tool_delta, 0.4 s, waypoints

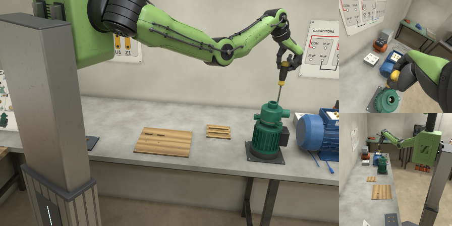R 480 381 1167, -6 98 19, 99 8 -9, 23, tips 14 25 124, 24 63 125, 6 63 124, -10 43 56. Base. Camera 767, 1 46 89, 100 -2 0

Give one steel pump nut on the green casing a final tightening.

R499498502485542536485t503520494i498492497m500492498r500499501 B500500500
